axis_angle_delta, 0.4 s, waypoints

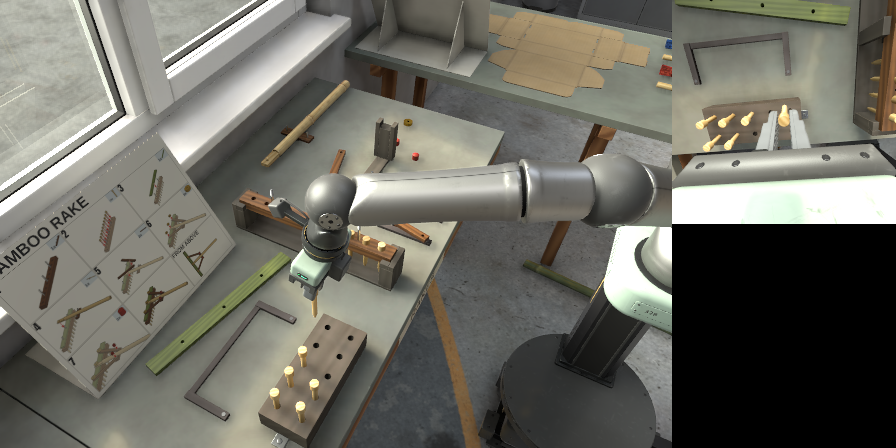R 479 -566 164, 0 -18 -98, -100 0 0, 14. Camera 932 -272 878, -61 -34 -72, -48 88 0

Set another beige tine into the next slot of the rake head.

position: -12.7 -7.6 2.1; rotation: 0.77 0.25 -0.59 0.1; gripper: 0.0
